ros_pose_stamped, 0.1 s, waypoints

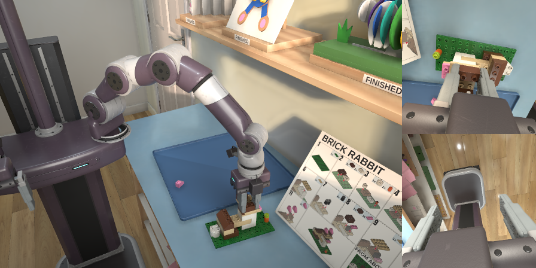R 336 -98 260, 0 0 -100, 0 -100 0, 94. L 455 477 115, -1 0 -100, -13 -99 0, 30. Base. Camera 974 114 742, -78 34 -52, 43 90 -5
right_pose: {position: {x: 0.3360, y: -0.0980, z: 0.2595}, orientation: {x: 1.000, y: 0.000, z: -0.001, w: 0.000}}
right_gripper: {position: 0.0940}
left_pose: {position: {x: 0.4554, y: 0.4775, z: 0.1149}, orientation: {x: -0.998, y: 0.065, z: 0.003, w: 0.000}}
left_gripper: {position: 0.0305}
base: {forward: 0.0000, left: 0.0000, turn_left: 0.000}

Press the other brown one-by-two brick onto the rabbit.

right_pose: {position: {x: 0.3357, y: -0.0968, z: 0.2601}, orientation: {x: 1.000, y: 0.000, z: -0.001, w: 0.000}}
left_pose: {position: {x: 0.4554, y: 0.4775, z: 0.1129}, orientation: {x: -0.998, y: 0.061, z: 0.000, w: 0.000}}
left_gripper: {position: 0.0002}
base: {forward: 0.0000, left: 0.0004, turn_left: 0.000}
